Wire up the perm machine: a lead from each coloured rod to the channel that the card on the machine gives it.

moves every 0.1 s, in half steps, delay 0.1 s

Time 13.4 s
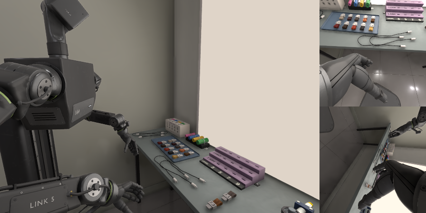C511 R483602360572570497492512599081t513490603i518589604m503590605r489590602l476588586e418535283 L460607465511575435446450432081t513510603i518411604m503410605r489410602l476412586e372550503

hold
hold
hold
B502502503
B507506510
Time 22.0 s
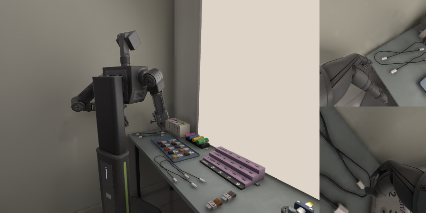C511 R506629632537593505487500599015t513520604i513558605m505536562r492534556l482533550e506570535 L429607602559575470522450416081t513510603i518411604m503410605r489410602l476412586e346550553

R501548494t500502500i500497500e515486519
R501540497500498500500t500504500i500495500e506488520
R501528497t500504500e504490517
Rt500504500i500495500e505494511
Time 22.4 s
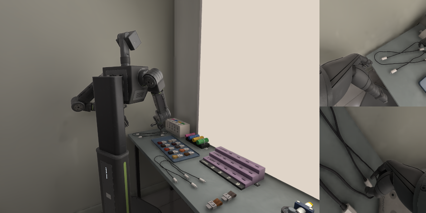C511 R506637632536593506482500598013t513521604i513556605m505536562r492534556l482533550e508568538 L429607602559576470522450416081t513510603i518411604m503410605r489410602l476412586e346550553

R501504497t500503500i501495500
Rt500503500i501495500
Rt500503500i501494500e511494505
Rt500504500i501493499
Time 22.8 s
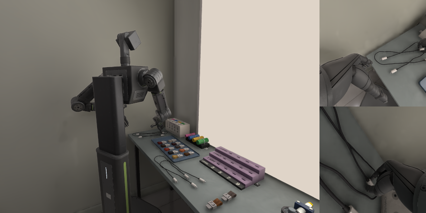C511 R506638632537593507482500598007t513525604i513553606m505536562r492534556l482533550e509567539 L429607602559576470522450416081t513510603i518411604m503410605r489410602l476412586e346550553

Ri501492499
Rt500499500i501491499
Rt500503499i501492498r500500499l500500499
Rt501508498i502488496m500500498r500500498l500500498
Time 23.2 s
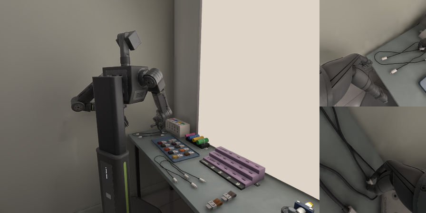C511 R506638632537593507482499598004t513527605i513551607m505536562r492534556l482533550e511566540 L429607602559575470522450416081t513510603i518411604m503410605r489410602l476412586e346550553

Rt501513496i502486494m500500497r500500497l501500498
Rl501500498
R501498494t501513496i502485494m500500497r500500498l501501498
R497486492i503485494m500500497r500500498
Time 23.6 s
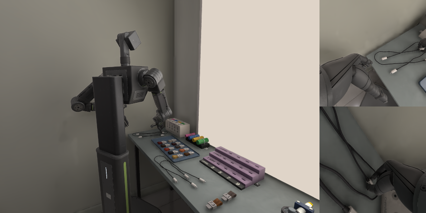C511 R506638632537593507482499598003t513528604i513549606m506536560r492534553l482533548e511567540 L429607602559575470522450416081t513510603i518411604m503410605r489410602l476412586e346550553

R493462500498492501500r500500498l500500498
R487432513498480501500t501509497i502490496m500500497r500500498l500500498
R491426533500468500500t501505499i501494498r500500498
R501442548500460500500t501507498i500493498r500501498l500500498
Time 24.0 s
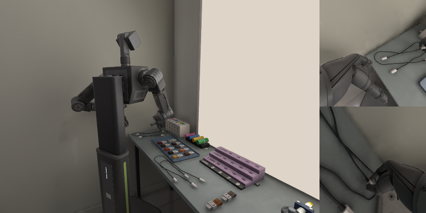C511 R505633633536593508478500598003t512527604i514548606m506536557r492534551l482534546e513566539 L429607602559575470522450416081t513510603i518411604m503410605r489410602l476412586e346550553

R515470553500462500500t502508497i501492497m500501498l500501498
R525492546498470501500t502507498i501493498m500501499
R528502534500480500500t501508497i501491497r500501499
R524506520t501510497i501490497m500500499
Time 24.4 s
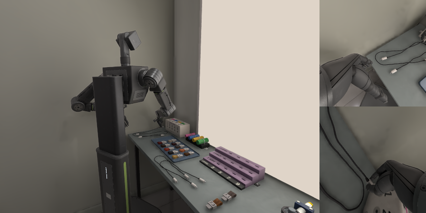C511 R506627641534593515458501591004t513527604i514549606m506537554r492534549l482534544e518560546 L429607603559576470522450416081t513510603i518411604m503410605r489410602l476412586e346550553

R516504509t501508498i501491497r500501499
Rt501506499i501494498
Rm500500501
Rr500500501l500500501
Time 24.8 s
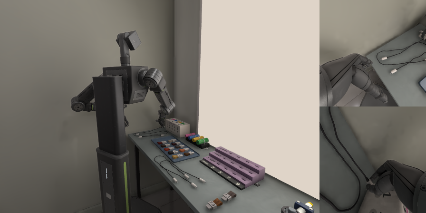C511 R509628644533593516454501589004t513527604i513549606m506537554r492535548l482535544e517557550 L429607602559576470522450416081t513510603i518411604m503410605r489410602l476412586e346550553

hold
hold
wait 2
R501498494
hold
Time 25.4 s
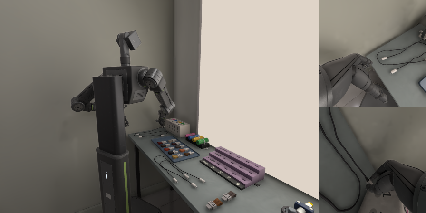C511 R509628644533593516454501589004t513527604i513549606m506537555r492535549l482535544e517557550 L429607602559575470522450416081t513510603i518411604m503410605r489410602l476412586e346550553

hold
hold
hold
R508498504498494501500
R517498510499490503500
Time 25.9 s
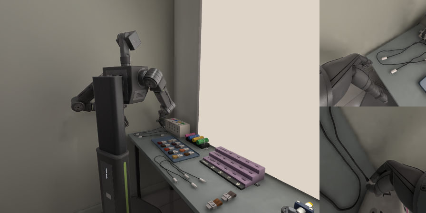C511 R510628644533593516454501589004t513527604i513549606m506537555r492535549l482535544e518557549 L429607602559575470522450416081t513510603i518411604m503410605r489410602l476412586e346550553

R523498513499488503500
R523496513499492503500
R518496509e499476523
R515496507500498500500e499478520
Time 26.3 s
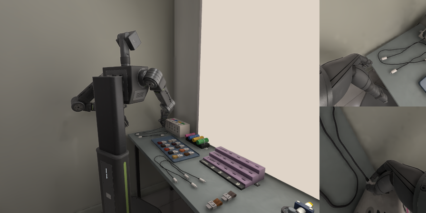C511 R513628646531594517449501586004t513527604i513549606m506537555r492535549l482535544e517554553 L429607602559576470522450416081t513510603i518411604m503410605r489410602l476412586e346550553

R514498503500496500500e500482517
R514498503501492497500e499486513
R511500498507494485500e508494502
R503500498513496474500t500507498m500500501e512506489
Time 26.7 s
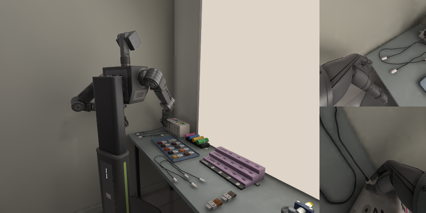C511 R515628648531593518446501584004t514527604i513549606m506537555r492535549l482535544e517551556 L429607602559575470522450416081t513510603i518411604m503410605r489410602l476412586e346550553

R498502494519500465500t498508497i501493498
R498502494520500462500t498510497i501491497m500500499r500500499
R499500496522502461500t498510497i501489497l500500499e483534475
R499500496522502458500t499508497i502490497r500501498
